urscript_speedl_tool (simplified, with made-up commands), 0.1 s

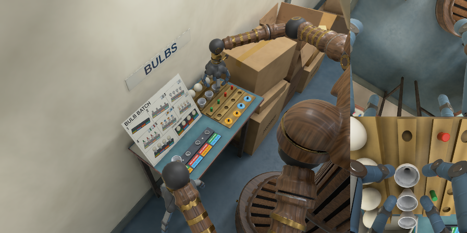R 128 1129 1129, 0 100 -1, 8 -1 -100, 73, tips 0 -46 179, 46 0 179, 0 47 179, -47 -1 179. L -75 957 315, 0 100 0, 67 0 75, 195, tips 0 110 179, 110 0 179, 0 -110 179, -110 0 179. Base. Camera 1219, -9 78 62, 99 11 0

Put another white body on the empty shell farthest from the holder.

right: speedl(in_tool([-0.001, -0.015, 0.008, 0.00, 0.00, 0.00]), a=5)
right: rq_move(159)
right: set_thumb([0.000, 0.000, 0.000])
right: set_index([0.000, 0.000, 0.000])
right: set_middle([0.000, 0.000, 0.000])
right: set_ring([0.000, 0.000, 0.000])
left: speedl(in_tool([0.000, 0.000, 0.000, 0.00, 0.00, 0.00]), a=5)
left: rq_move(0)
left: set_thumb([0.000, 0.000, 0.000])
left: set_index([0.000, 0.000, 0.000])
left: set_middle([0.000, 0.000, 0.000])
left: set_ring([0.000, 0.000, 0.000])
set_base([0.000, 0.000, 0.00])
